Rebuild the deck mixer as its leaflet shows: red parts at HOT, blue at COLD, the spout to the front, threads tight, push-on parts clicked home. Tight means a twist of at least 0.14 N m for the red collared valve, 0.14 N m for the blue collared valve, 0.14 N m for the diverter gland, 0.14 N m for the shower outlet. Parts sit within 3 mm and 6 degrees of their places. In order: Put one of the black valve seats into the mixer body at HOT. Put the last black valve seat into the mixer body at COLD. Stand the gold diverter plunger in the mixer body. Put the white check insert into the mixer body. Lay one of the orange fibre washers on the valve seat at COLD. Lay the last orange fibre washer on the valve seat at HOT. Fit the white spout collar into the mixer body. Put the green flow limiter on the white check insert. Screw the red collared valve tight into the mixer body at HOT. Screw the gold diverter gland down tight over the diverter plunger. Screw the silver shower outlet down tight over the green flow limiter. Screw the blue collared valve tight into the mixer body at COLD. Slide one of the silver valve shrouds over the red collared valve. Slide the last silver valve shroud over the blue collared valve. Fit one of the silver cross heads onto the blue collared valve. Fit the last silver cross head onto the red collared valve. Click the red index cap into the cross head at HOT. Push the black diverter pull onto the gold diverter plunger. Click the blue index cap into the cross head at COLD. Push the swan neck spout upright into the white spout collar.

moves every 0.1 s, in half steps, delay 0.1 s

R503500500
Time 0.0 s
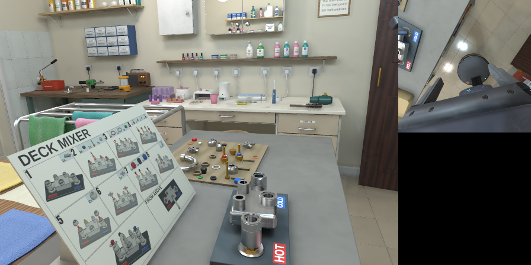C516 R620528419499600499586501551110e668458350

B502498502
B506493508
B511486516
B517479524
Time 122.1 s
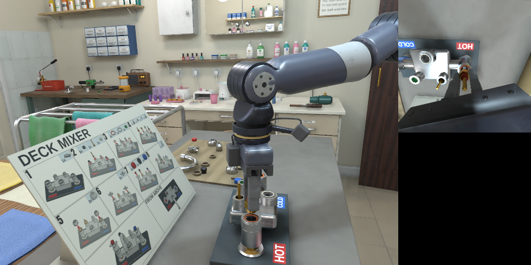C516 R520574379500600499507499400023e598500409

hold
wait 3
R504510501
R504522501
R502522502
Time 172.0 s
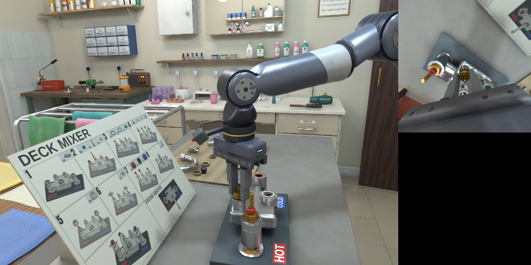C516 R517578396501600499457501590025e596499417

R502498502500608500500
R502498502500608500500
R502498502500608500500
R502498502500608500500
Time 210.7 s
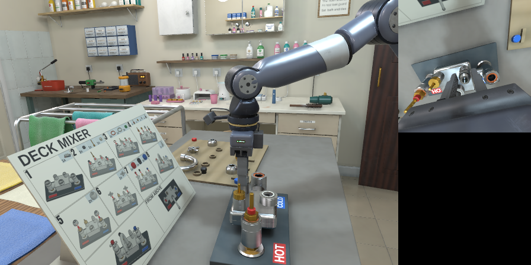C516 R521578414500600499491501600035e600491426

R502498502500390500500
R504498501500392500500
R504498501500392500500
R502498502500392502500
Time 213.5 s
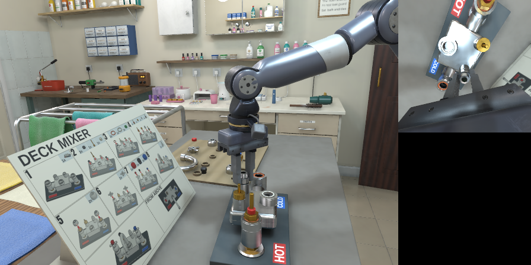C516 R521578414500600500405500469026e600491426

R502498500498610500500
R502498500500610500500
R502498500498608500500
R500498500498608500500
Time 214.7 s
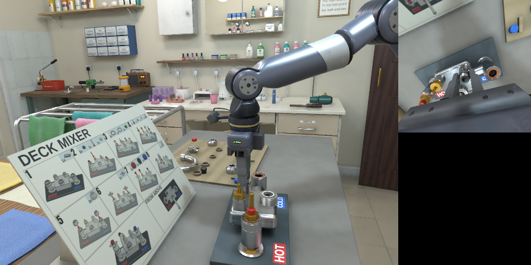C516 R522579414500600499555500584026e600491426

R500498502500608500500
R500498502500608502500
R500498502500608502500
R500498502500610500500
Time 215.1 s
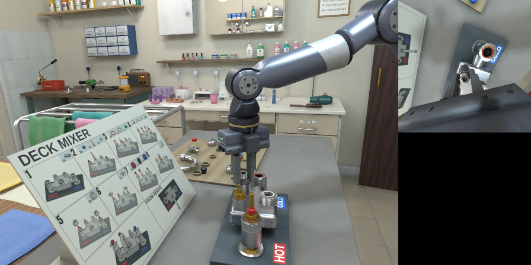C516 R522579414500600499598500517026e600491426

R500498502500610500500
R500498502500610500500
R502498502500610500500
R502498502500610500500
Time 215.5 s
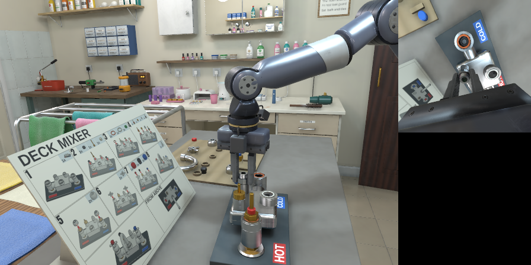C516 R521579414500600499579499439026e600491426

R502498502500608500500
R502498502500584500500
R502498502500540500500
R502498502500510500500
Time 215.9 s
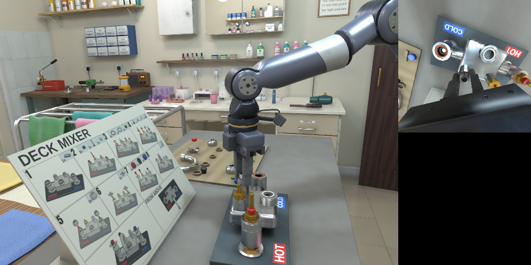C516 R521579414500600499532499405026e600491426

hold
hold
R502498502500500500510
R502498502500500500509
hold
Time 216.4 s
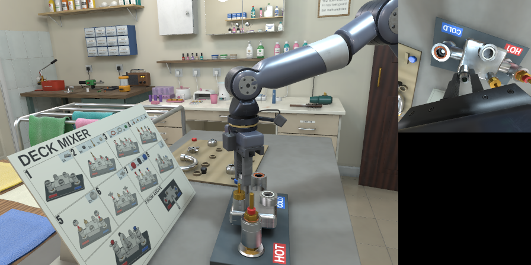C516 R521579414500600499531499405034e600491426

hold
R504498501500476500500
R502498502500434500500
R502496502500406500500
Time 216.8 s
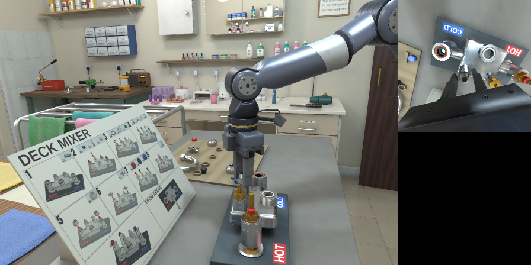C516 R521579414500600499544499410035e600491426

R502498502500398500500
R502498502500396500500
R502498502500394500500
R502496502498396500500
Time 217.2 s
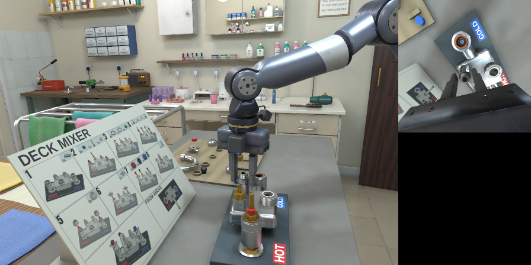C516 R521579414500600500594499467035e600491426

R504498501498398500500
R502498502500396500500
R502498502500396502500
R502498502500396500500
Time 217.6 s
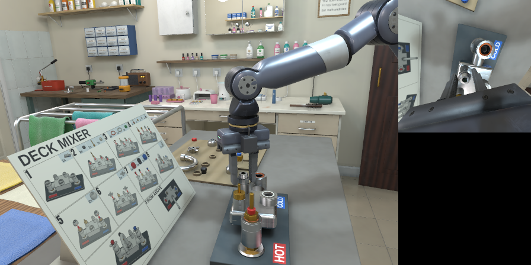C516 R521579414500600499590500544035e600491426

R502498502500398500500
R502498502500396500500
R504498501500396500500
R502498502500396500500
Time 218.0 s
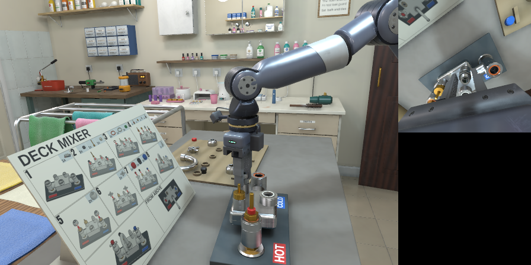C516 R521579414500600499533501594035e600491426

R502498502500398500500
R502498502500420500500
R504496501500460500500
hold
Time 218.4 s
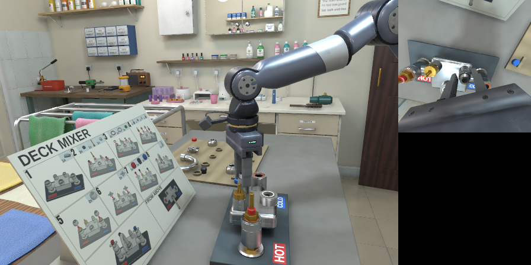C516 R521579414501600499469501595035e600491426

R502498502
hold
R502498502500500502465
hold
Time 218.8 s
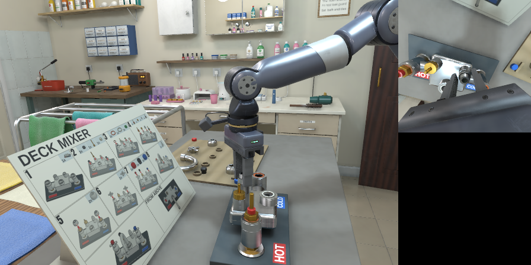C516 R521579414500600499468501595029e600491426

hold
hold
R502498502500522500500
R502498502500562500500
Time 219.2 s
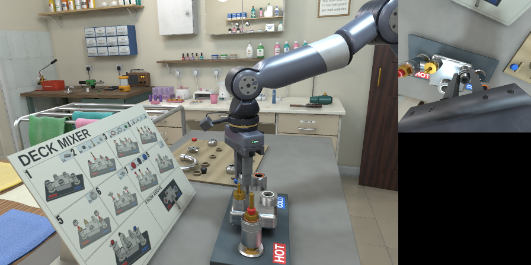C516 R521579414500600499481501598026e600491426

R502498502498590500500
R502498502498598500500
R502498502500600500500
R502498500498598500500
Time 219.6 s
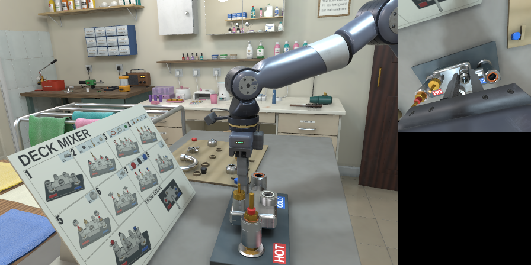C516 R521579414500600500543500590026e600491426

R502498500498600500500
R502498500500598500500
R502498500498600500500
R502498500498600500500
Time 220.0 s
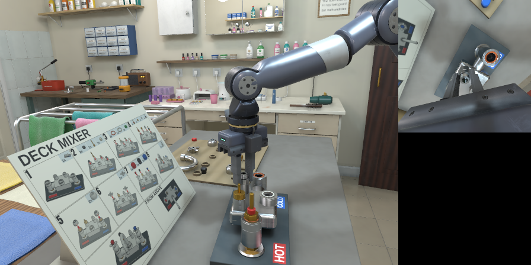C516 R521579414500600499593500536026e600491426

R502498500500600500500
R502498500500600500500
R500498500500580502500
R500498502500540502500
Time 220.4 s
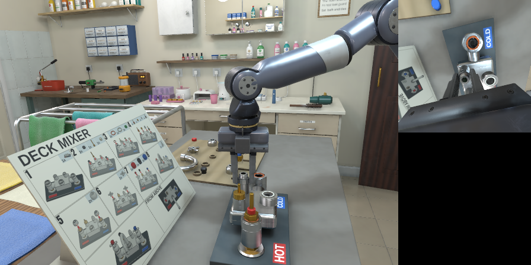C516 R521579414500600500594500467027e600491426

hold
hold
R500498502498502500510
R500498502498502500508
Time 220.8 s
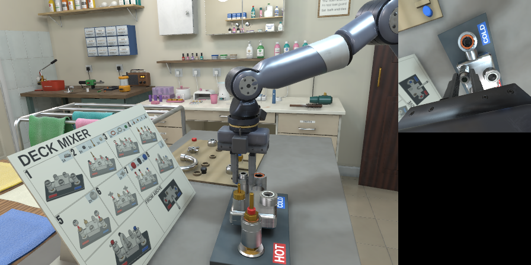C516 R521579414500600499594500466031e600491426

R502498502
hold
hold
hold
R502476502500500500503
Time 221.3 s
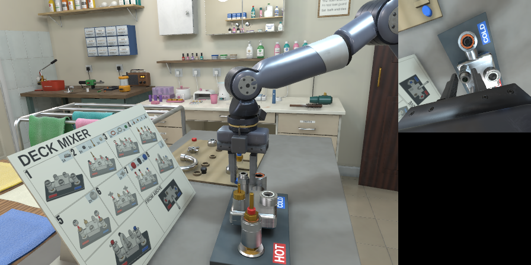C516 R521579414500600499594499465034e600491426

R503454505500496500500
R507446531500476500500
R510452565500454500500
R511464600500438500500
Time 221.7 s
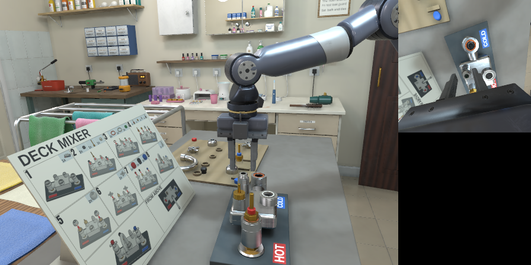C516 R522568424500600499599500488037e603487429

R516478621500426500500
R516490632500420500500
R516498630500420502500
R516504630502420500500
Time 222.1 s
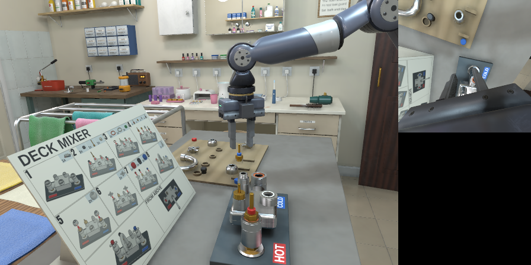C516 R525566448500600498592501539037e606484442

R516506630502420500500
R516512630500420500500
R516516630500420500500
R516522630502420500500
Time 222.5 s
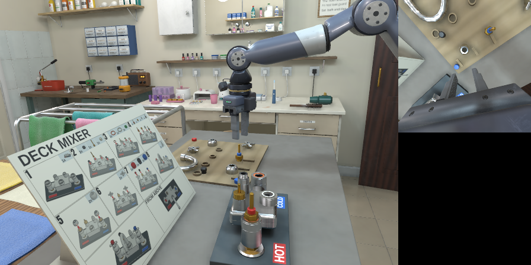C516 R527569477500600498554501584037e606487455

R514530624502422502500
R513536606500432502500
R512542583500446500500
R506544548502468500500
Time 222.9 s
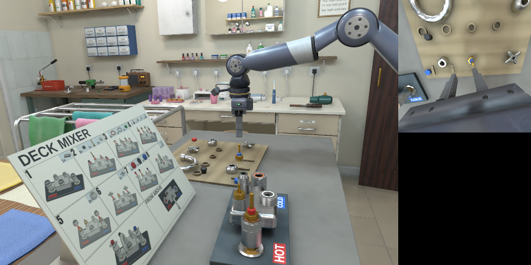C516 R530577500500600498506502600037e604495467

R504538518
R502520502
hold
hold
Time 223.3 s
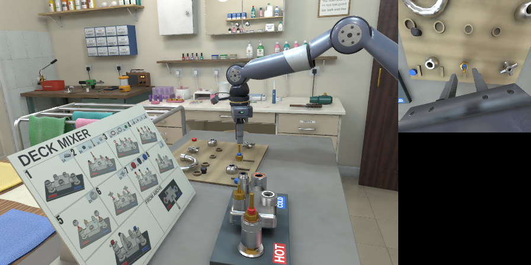C516 R530583502500600499501501600037e603497469

hold
hold
hold
R502498498
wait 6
R502514500
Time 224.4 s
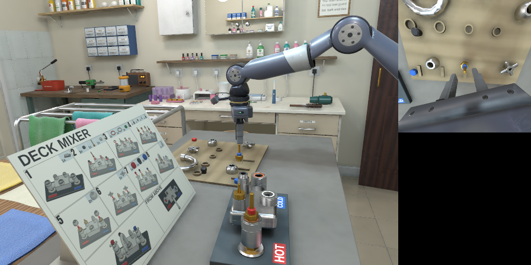C516 R530583502500600499501501600037e603497468

R500530500
R500548500
R502556500
R502548502
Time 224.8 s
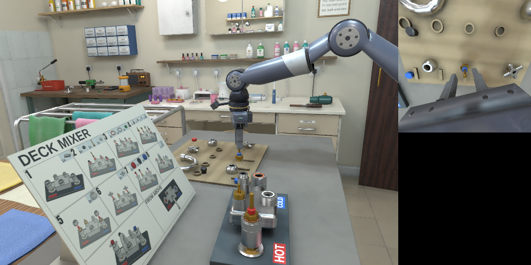C516 R530591502500600499501501600037e600501469

R502532502
R502518500
R502512500
hold
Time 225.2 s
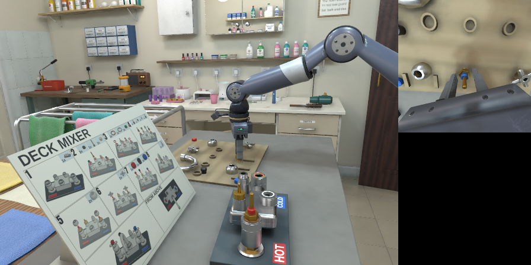C516 R530597502500600499501501600037e599503470

hold
R502498500
hold
R502498500500500500463
hold
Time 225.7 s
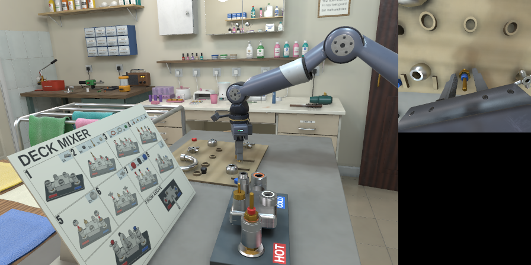C516 R530598502500600499501501600037e599503470

hold
hold
hold
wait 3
R502478500500496500500
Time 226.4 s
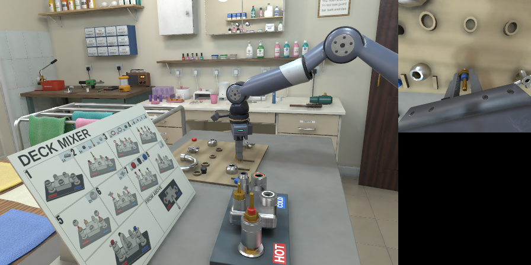C516 R530598502500600499501501600023e599503470

R503456493500490500500
R502446473500462502500
R504448450500430500500
R504452436500416500500
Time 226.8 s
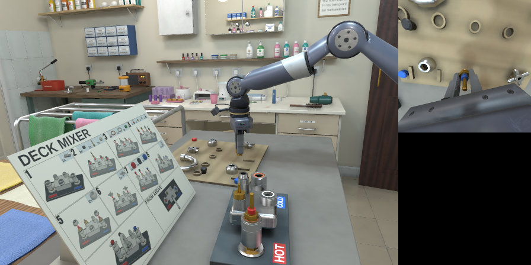C516 R530588496499600499472500596023e602496466

R506460431500416500500
R505464427500416500500
R504468425500414500500
R506470425500414500500
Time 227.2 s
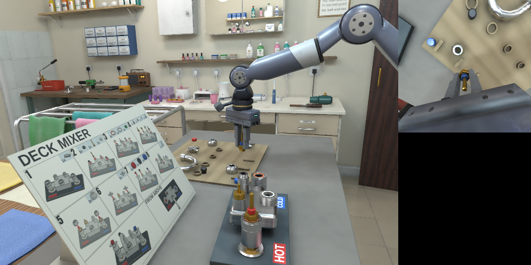C516 R531581483499600499425500566023e605488457

R506472425500416500500
R506472423500416500500
R505474421500414498500
R504478423500414498500
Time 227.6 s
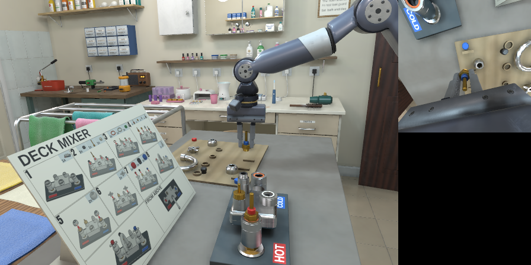C516 R531575466499600500400499507023e608483449

R506480423498416500500
R506480423498416500500
R506480423500416500500
R505484421500414500500
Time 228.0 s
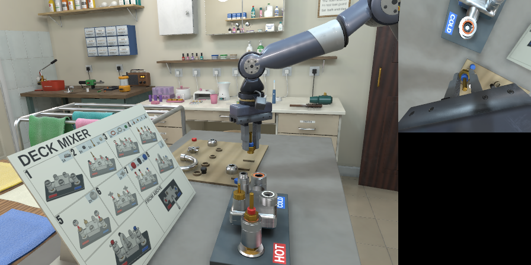C516 R532571449500600499416500446023e610480441

R505488421500416500500
R506496423498416500500
R506506431498424500500
R504518454498454502500
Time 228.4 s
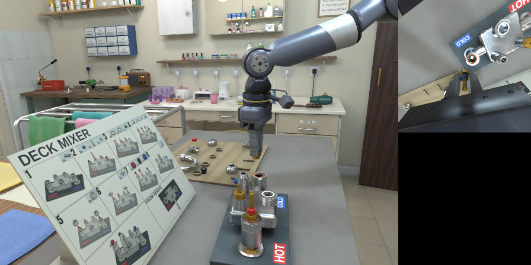C516 R533570432500600499464499407023e611479434

R504526479
R503516495500498500500
hold
hold
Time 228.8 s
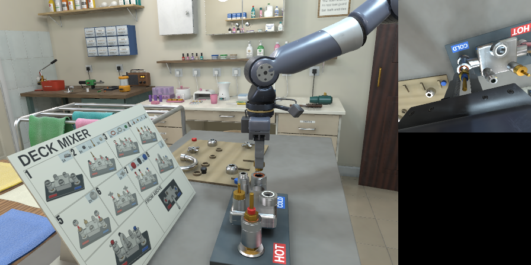C516 R533574427500600499478499403023e610480432

hold
hold
hold
R503498503
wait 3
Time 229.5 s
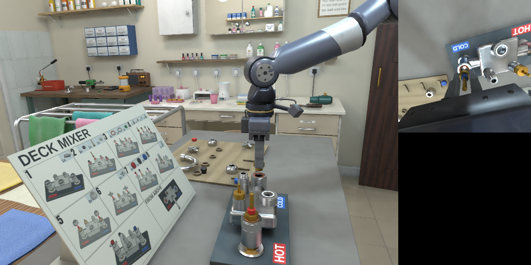C516 R533574427500600499477499403023e610480432

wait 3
R502510502
R502522502
R502522502
R502516502
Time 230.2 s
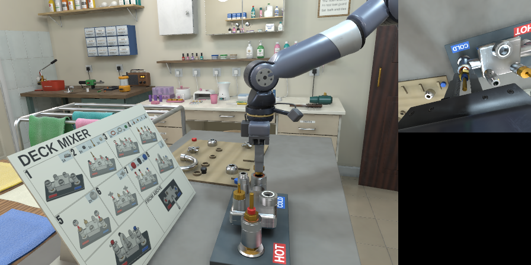C516 R533578427500600499477499403023e609481432

hold
R502500502
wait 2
R502500502500546500500
R502500502500592500500
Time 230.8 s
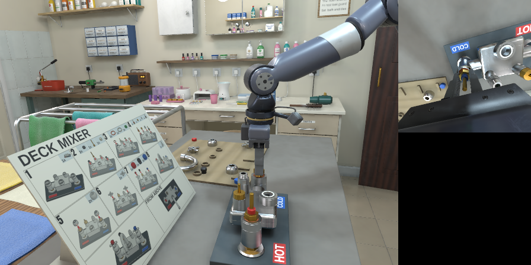C516 R533579427500600499473499404023e608481432

R502498502500610500500
R502498502500610500500
R502498502500610500500
R502498502500610500500
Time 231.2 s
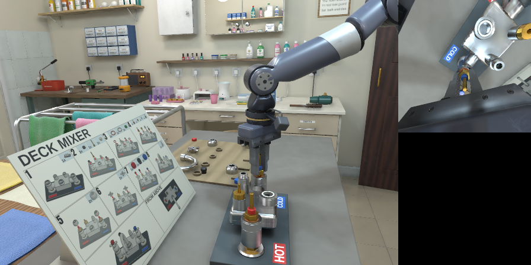C516 R533579427500600499407500463023e608481432

R503498503500610500500
R503498503500610500500
R503498503500610500500
R503498503500608500500
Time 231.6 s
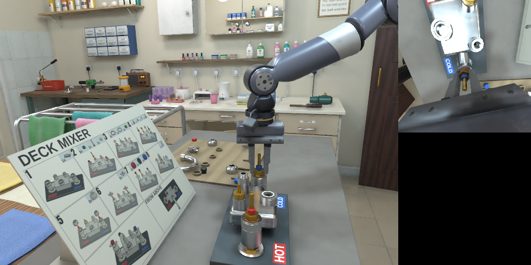C516 R533579427500600499406500534023e608481432

R505498503500610500500
R505498503500610500500
R505498503500610500500
R504498501500610500500
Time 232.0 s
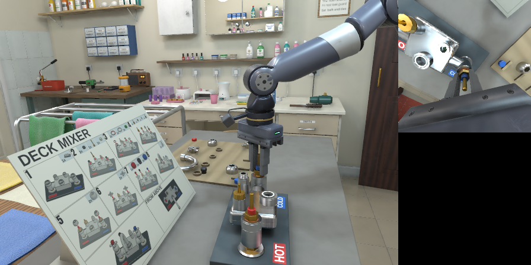C516 R533579427500600499461501592023e608481432

R504498501500610500500
R504498501500610500500
R504498501500610500500
R504498501500610500500
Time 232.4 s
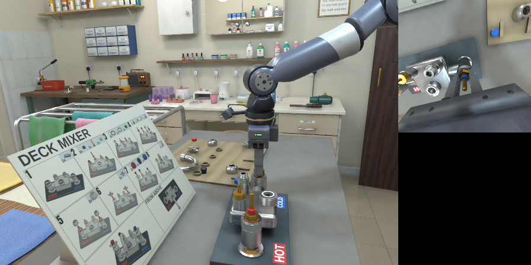C516 R533579427500600499543501590023e608481432

R504498501500610500500
R504498501500610500500
R504498501500610500500
R504498501500610500500
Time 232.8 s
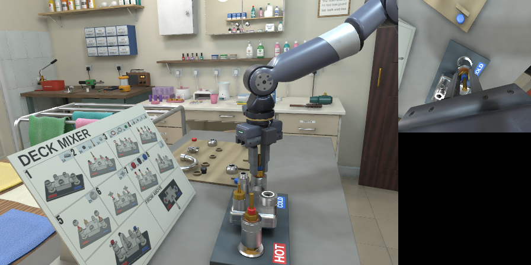C516 R533579428500600499595500530023e608481432

R504498501500610500500
R504498501500610500500
R502498502500610500500
R502498502500608500500
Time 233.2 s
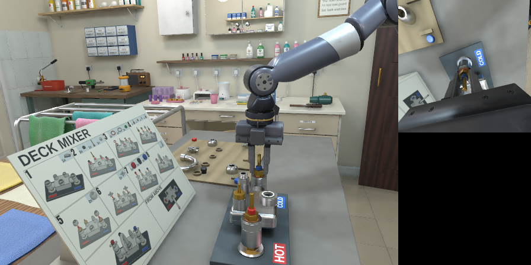C516 R533579428500600499586499449023e608481432

R502498502500610500500
R502498502500604500500
R502498502500564500500
hold
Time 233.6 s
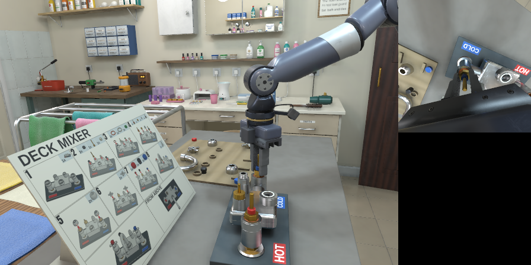C516 R533579427500600499527499404023e608481432

hold
hold
R502498502500500500512
hold
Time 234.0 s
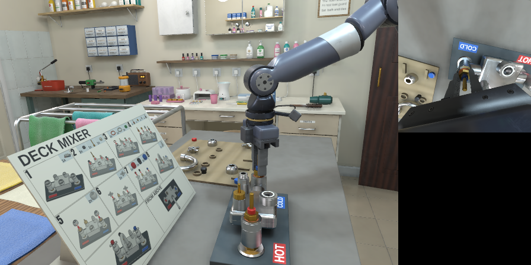C516 R533579427500600499524499403028e608481432

hold
hold
R502498502500474500500
R502498502500428500500
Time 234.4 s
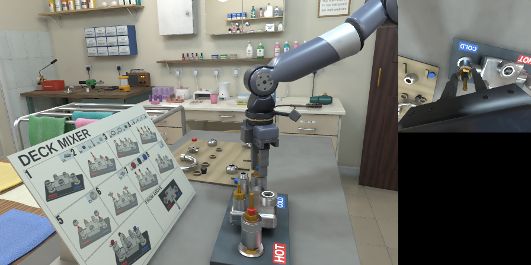C516 R533579428500600499526499403035e608481432

R502498502500396500500
R502498500500386500500
R502498500500384500500
R502500502500384500500
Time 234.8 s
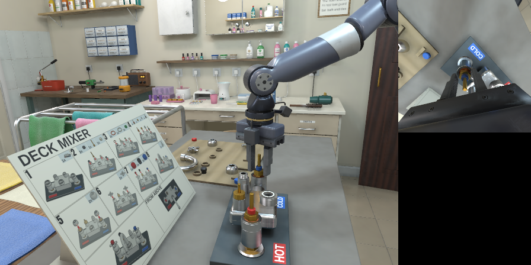C516 R533579427500600499585499448035e608481432

R502500502498384500500
R502498502498384500500
R502498502500384502500
R502498502500384502500
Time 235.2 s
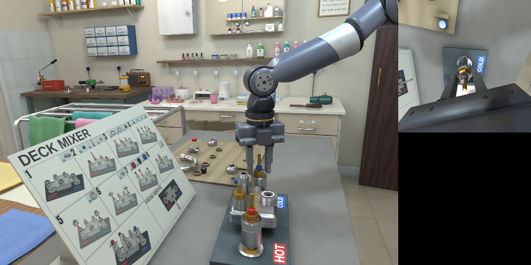C516 R533579428500600499594500533035e608481432

R502498502500386500500
R502498502500384500500
R502498502500386500500
R502498502500386500500
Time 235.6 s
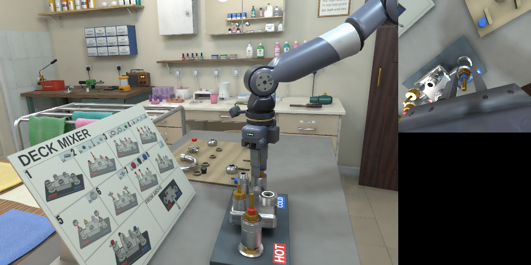C516 R533579428500600499536501593035e608481432

R502498502500384500500
R502498500500384500500
R502498500500384502500
R502498502500384502500
